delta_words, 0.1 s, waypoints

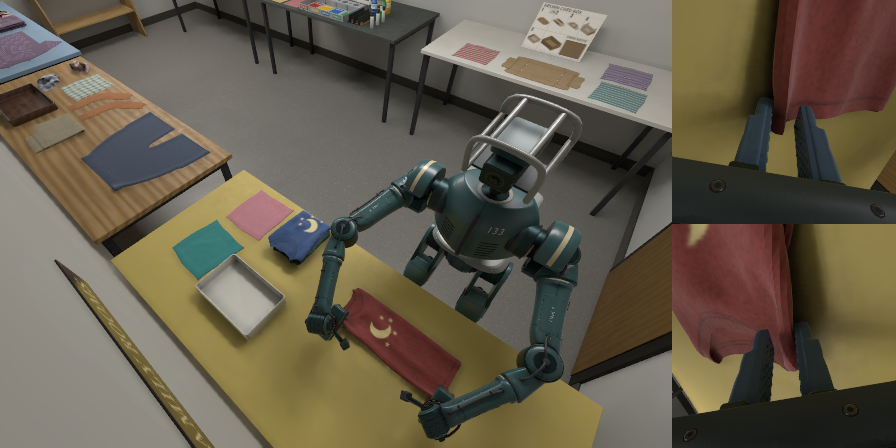R 3 1099 430, 34 87 37, -57 50 -66, 19. L 292 1102 184, 33 86 38, 56 -50 66, 20. Base. Camera 1125, -1 78 62, 100 2 0

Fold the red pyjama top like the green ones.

R right 1 tipnear 1 open 3 L right 0 tipnear 1 open 2
